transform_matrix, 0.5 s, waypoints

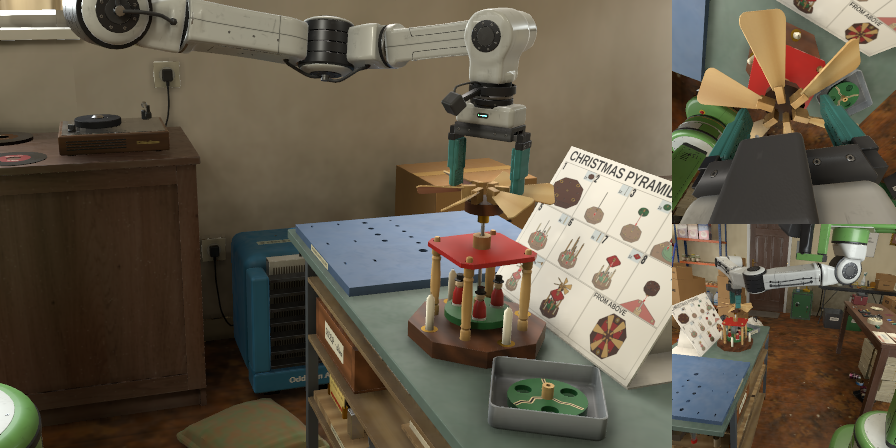R 915 -25 264, 0 0 -100, 82 -57 -1, 94. Base. Camera 752 -1243 571, -5 95 -30, 100 6 1
matrix: 0.572 0.820 -0.004 0.915 0.820 -0.572 0.003 -0.025 0.000 -0.005 -1.000 0.264; gripper: 0.094
base: 0.000 0.000 0.000

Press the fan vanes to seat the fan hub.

matrix: 0.563 0.827 0.000 0.915 0.827 -0.563 0.003 -0.026 0.003 -0.002 -1.000 0.285
